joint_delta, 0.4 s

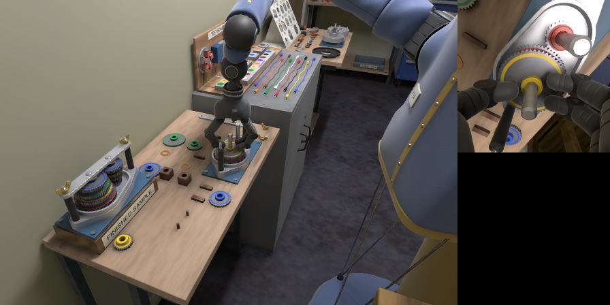R joints 115 32 -118 125 -65 8 -18, 620 -109 71, 2 3 -100, -95 -30 -3, 31, tips 0 -30 159, 15 24 161, -15 24 161. Torso joints 643. Base. Camera 468 725 656, 15 -80 -58, -98 -19 0

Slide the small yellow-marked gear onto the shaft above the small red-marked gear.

R514503510503491518502499t500502499i500501499m500502499
